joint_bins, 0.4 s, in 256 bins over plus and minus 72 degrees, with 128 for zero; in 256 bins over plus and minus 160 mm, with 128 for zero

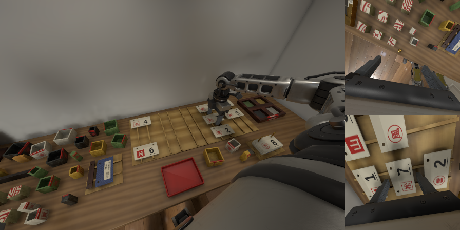R joints 39 78 -55 95 -101 75 -61, 381 -455 24, 0 0 -100, -97 23 0, 71. L joints 89 85 -89 134 90 -90 49, 300 312 154, 0 0 -100, 0 -100 0, 110. Torso joints 411. Base. Head -31 45. Camera 110 -42 487, 60 -36 -71, -52 -86 0

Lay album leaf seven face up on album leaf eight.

128 128 128 128 128 128 128 126 128 128 128 128 128 128 128 255 128 128 128 128 128 128
